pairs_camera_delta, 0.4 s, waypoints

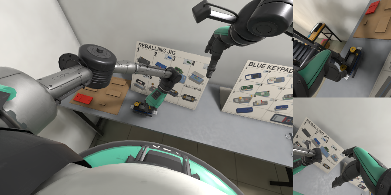R 203 -118 397, 0 53 85, 25 -82 51, 96, tips 15 -12 123, 21 106 124, 4 106 125, -13 107 122, -28 104 102. L 24 48 682, -2 52 85, 77 -54 34, 20, tips 14 -31 124, 24 -63 125, 6 -68 127, -10 -43 56, -22 -42 51. Base. Camera 665, 0 -53 -85

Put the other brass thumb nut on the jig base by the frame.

R: position x=+0 y=+0 z=+0 | L: position x=-2 y=+2 z=+1 rotation rx=+0.1 ry=-26.0 rz=-42.8 grip=+14 thumb thumb_x=+0 thumb_y=+8 thumb_z=+0 index index_x=-1 index_y=-9 index_z=+0 middle middle_x=+0 middle_y=-3 middle_z=-1 ring ring_x=+0 ring_y=+2 ring_z=+6 little little_x=+0 little_y=+2 little_z=+4 | base forward=+0 left=+0 turn_left=+0.0
